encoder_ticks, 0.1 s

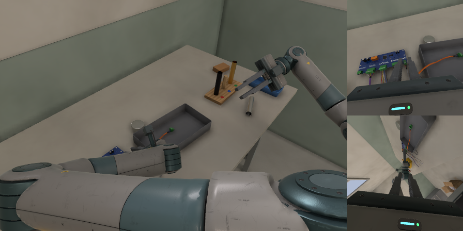R joints 47 8 -21 67 -83 98 65, 642 29 250, -32 90 -29, -63 -43 -65, 23. L joints 56 62 -97 119 4 -80 -68, 587 446 65, 67 41 -62, 52 -85 0, 20. Torso joints 797. Camera 12 425 759, 72 -17 -67, -20 -98 3
2581,2138,1813,2812,1100,3163,2789,23,2683,2751,943,3397,2089,1132,1276,20,797

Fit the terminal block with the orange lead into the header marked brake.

2582,2138,1813,2811,1100,3163,2789,23,2732,2815,920,3459,2081,1232,1190,27,796
